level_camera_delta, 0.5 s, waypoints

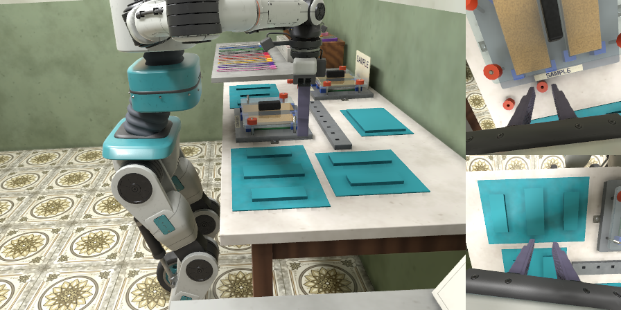R 149 333 914, -1 100 0, 16 0 99, 41. L 260 397 1677, -1 100 -1, -7 -1 -100, 39. Base. Camera 437, -2 40 92, 100 5 0

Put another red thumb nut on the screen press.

R512514476500447499500 L501504504500493499500 B500500500
